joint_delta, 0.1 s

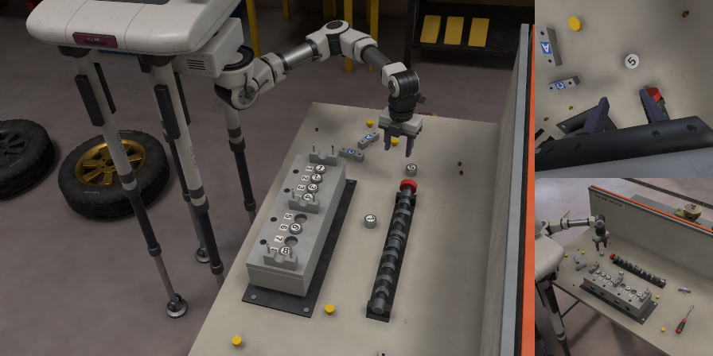R joints -56 94 84 107 83 95 52, 718 16 942, -1 0 -100, 97 -24 -1, 54. Torso joints 621. Base. Camera 891 -1220 1997, -32 66 -68, 93 34 -11

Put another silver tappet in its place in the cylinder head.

R506481529433534481565500 B500500500
